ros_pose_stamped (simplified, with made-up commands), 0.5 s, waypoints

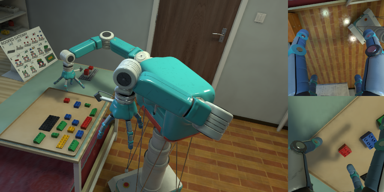R 452 -494 855, -1 0 -100, 53 85 0, 74, tips 0 -44 123, 96 0 109, 0 43 123, -94 0 111. L 451 314 1179, 0 0 -100, 1 -100 0, 126, tips 0 73 123, 73 0 123, 0 -73 123, -73 0 123. Base. Camera 709 817 1702, -45 -70 -55, -88 46 14
right_pose: {position: {x: 0.4522, y: -0.4937, z: 0.8553}, orientation: {x: -0.274, y: -0.962, z: 0.001, w: 0.003}}
right_gripper: {position: 0.0738}
right_thumb: {thumb_x: 0.0000, thumb_y: -0.0438, thumb_z: 0.1230}
right_index: {index_x: 0.0959, index_y: 0.0000, index_z: 0.1086}
right_middle: {middle_x: 0.0000, middle_y: 0.0434, middle_z: 0.1228}
right_ring: {ring_x: -0.0938, ring_y: 0.0000, ring_z: 0.1107}
left_pose: {position: {x: 0.4514, y: 0.3144, z: 1.1793}, orientation: {x: -1.000, y: -0.005, z: -0.002, w: 0.002}}
left_gripper: {position: 0.1261}
left_thumb: {thumb_x: 0.0000, thumb_y: 0.0727, thumb_z: 0.1231}
left_index: {index_x: 0.0728, index_y: 0.0000, index_z: 0.1231}
left_middle: {middle_x: 0.0000, middle_y: -0.0728, middle_z: 0.1231}
left_ring: {ring_x: -0.0728, ring_y: 0.0000, ring_z: 0.1231}
base: {forward: 0.0000, left: 0.0000, turn_left: 0.000}

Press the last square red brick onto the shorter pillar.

right_pose: {position: {x: 0.4778, y: -0.4578, z: 0.8396}, orientation: {x: -0.265, y: -0.964, z: 0.003, w: 0.000}}
right_gripper: {position: 0.0736}
right_thumb: {thumb_x: 0.0000, thumb_y: -0.0435, thumb_z: 0.1226}
right_index: {index_x: 0.0963, index_y: 0.0000, index_z: 0.1082}
right_middle: {middle_x: 0.0000, middle_y: 0.0442, middle_z: 0.1227}
right_ring: {ring_x: -0.0967, ring_y: 0.0000, ring_z: 0.1079}
left_pose: {position: {x: 0.4513, y: 0.3142, z: 1.1793}, orientation: {x: -1.000, y: -0.005, z: -0.002, w: 0.002}}
base: {forward: -0.0003, left: 0.0000, turn_left: 0.000}
